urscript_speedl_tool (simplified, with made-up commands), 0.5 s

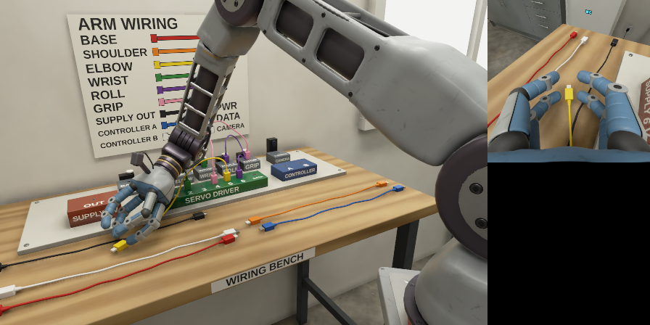R -257 336 569, -48 51 -71, -83 -1 55, 26, tips 18 -21 147, 18 21 147, -18 21 146, -18 -21 146. Camera 376, -1 34 94, 100 4 0

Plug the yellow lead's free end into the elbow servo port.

speedl(in_tool([-0.014, 0.000, 0.009, 0.00, 0.00, 0.00]), a=5)
rq_move(205)
set_thumb([0.000, 0.004, 0.000])
set_index([0.000, -0.003, 0.000])
set_middle([0.000, -0.004, -0.001])
set_ring([0.000, 0.003, 0.000])
